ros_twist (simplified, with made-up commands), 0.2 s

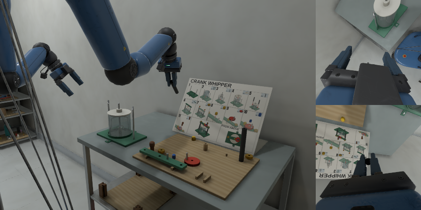R 645 -86 270, 39 15 -91, -40 92 -2, 16. L 393 328 233, 50 -30 -81, -83 -44 -35, 94. Base. Camera -197 -710 453, 74 62 -27, 65 -76 0

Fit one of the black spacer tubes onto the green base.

right_twist: {linear: {x: -0.042, y: 0.171, z: 0.037}, angular: {x: 0.69, y: 0.30, z: -0.93}}
right_gripper: {position: 0.000}
left_twist: {linear: {x: 0.000, y: 0.000, z: 0.000}, angular: {x: 0.00, y: 0.00, z: 0.00}}
left_gripper: {position: 0.094}
cmd_vel: {linear: {x: 0.000, y: 0.000}, angular: {z: 0.00}}
